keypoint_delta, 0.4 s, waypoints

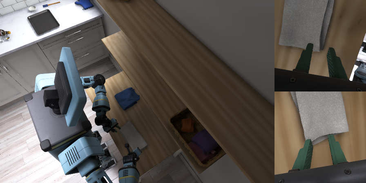R -23 1370 276, 19 87 45, 75 -42 51, 32. L -176 1385 450, 46 89 -4, -76 38 -52, 29. Base. Camera 2236, -1 87 50, 100 1 0

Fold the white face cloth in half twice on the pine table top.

R505487502490503493492508494 L501484502493502499494505500 B500500500
